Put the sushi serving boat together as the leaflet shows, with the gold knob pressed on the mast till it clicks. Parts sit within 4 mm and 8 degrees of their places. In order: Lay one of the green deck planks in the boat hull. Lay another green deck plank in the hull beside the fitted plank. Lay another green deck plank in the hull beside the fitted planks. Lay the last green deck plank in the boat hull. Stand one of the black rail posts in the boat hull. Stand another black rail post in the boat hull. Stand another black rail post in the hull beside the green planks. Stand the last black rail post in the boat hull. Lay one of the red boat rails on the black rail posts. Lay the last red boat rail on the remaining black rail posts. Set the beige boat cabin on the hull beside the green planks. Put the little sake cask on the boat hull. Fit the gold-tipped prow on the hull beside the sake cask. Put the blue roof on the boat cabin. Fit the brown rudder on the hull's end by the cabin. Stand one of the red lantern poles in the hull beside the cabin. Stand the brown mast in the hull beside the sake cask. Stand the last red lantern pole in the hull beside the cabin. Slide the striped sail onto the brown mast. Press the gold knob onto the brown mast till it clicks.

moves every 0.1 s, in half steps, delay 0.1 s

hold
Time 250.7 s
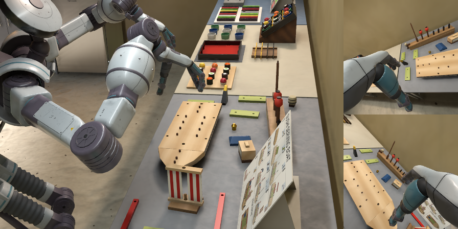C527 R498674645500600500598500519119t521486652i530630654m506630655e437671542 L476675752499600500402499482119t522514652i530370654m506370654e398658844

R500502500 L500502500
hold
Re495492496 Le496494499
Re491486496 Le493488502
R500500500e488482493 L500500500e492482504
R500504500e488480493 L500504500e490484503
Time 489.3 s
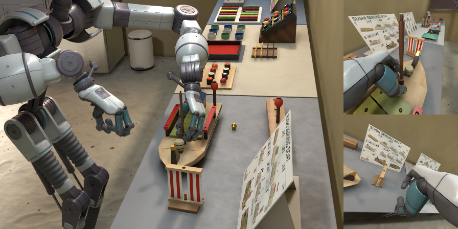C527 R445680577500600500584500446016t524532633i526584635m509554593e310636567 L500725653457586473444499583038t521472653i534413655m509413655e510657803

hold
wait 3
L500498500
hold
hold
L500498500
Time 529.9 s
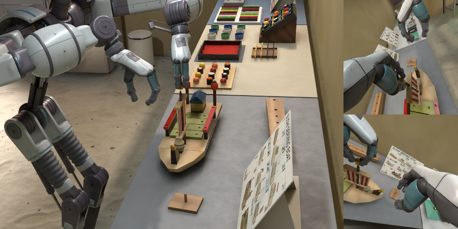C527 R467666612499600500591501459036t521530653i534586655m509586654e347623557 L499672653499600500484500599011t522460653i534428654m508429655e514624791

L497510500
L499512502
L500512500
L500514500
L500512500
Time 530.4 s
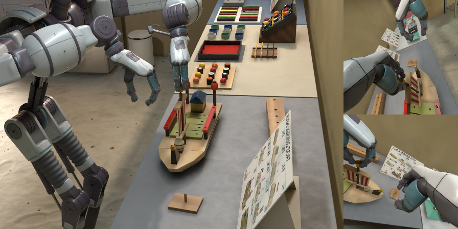C527 R466666612499600500591501459036t521530653i534586655m509586654e347623557 L499674653501600497484503599011t522460653i534428654m508429655e514626793

L500512500
L500510500
L500500500t501476492i497512495m500513494
Lt501474491i497513495
hold
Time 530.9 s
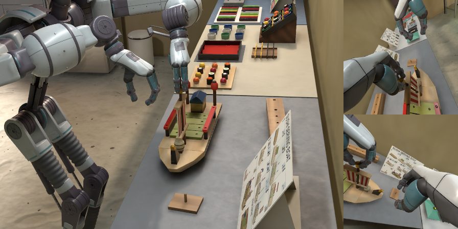C527 R466666612499600500591501459036t521530653i534586655m509586654e347623557 L499675653501600497484503599011t522460653i533428654m509429655e514627793

hold
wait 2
L500504500t501476492i498512496m499512494
L500508500t501479493i498510496m499511495
L500510500t501477493i498511496m499512495
L502514501t501474491i497513495m499513494
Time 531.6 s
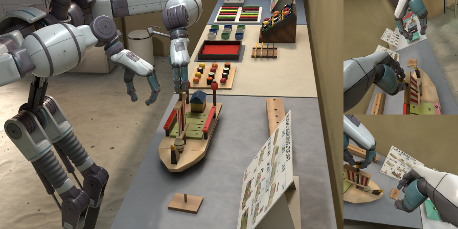C527 R466666612499600500591501459036t521530653i534586655m509586654e347623557 L499675653501600497484503599011t521461653i534429654m509429655e514627793

L503518500t502471490i497514495m499515493
L503520500t502470488i497515494m499515492
L500522500
L502522501t502470489
L502524501t503470489i497514495
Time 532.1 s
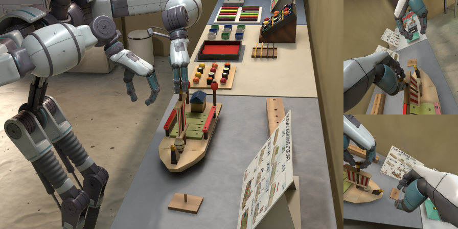C527 R466666612499600500591501459036t521530653i534586655m509586654e347623557 L498676653501600496484504599010t521460652i534429654m509429654e514628793

hold
hold
L503526500
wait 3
L502516501500500500500
L500506500
L500502500
L501498498
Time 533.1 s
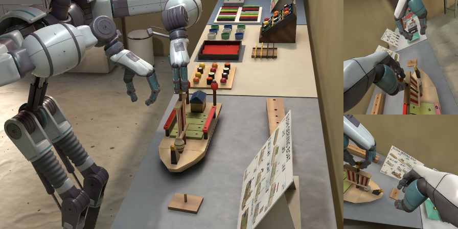C527 R466666612499600500591501459036t521530653i534586655m509586654e347623557 L498676653502600496484504599011t521460653i534429654m509429654e514628793

L500494500
L500492500t503473490i497513495m499515493
Lt502479493i498510496m499512495
hold
hold
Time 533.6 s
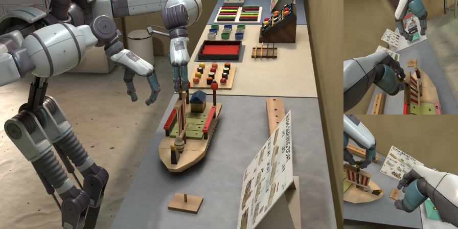C527 R466666612499600500591501459036t521530653i534586655m509586654e347623557 L498675653502600496484504599011t522460653i534428654m508429655e514628793

hold
L500504500
L500506500
L500506500
L500504500
hold
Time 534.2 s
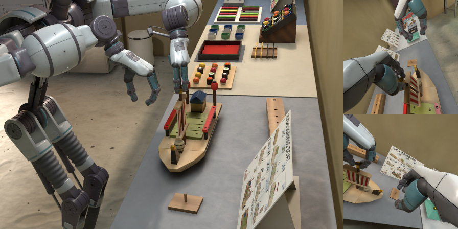C527 R466666612499600500591501459036t521530653i534586655m509586654e347623557 L499675653502600496484504599011t522460653i534428654m508429655e514628793

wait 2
Lt501489497i499505498m500506497
Lt500499500i500501500m500501500
Lt500501500i500499500m500499500
hold
Lt500500499i500499500m500499500
Lt500501500i500499500m500499500
Lt500505500i500495500m500495500
Lt500509500i500489499m500487499
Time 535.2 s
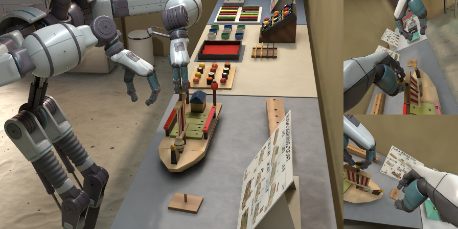C527 R467666612499600500591501459036t521530653i534586655m509586654e347623557 L499676653502600496484504599016t522463653i535426655m508426655e514628793

Lt500510500i499487500m501485499
Lt500510500i499488500m501488499
Lt500509500i499491500m501492500
Lt500505500
Lt500501500i500497500
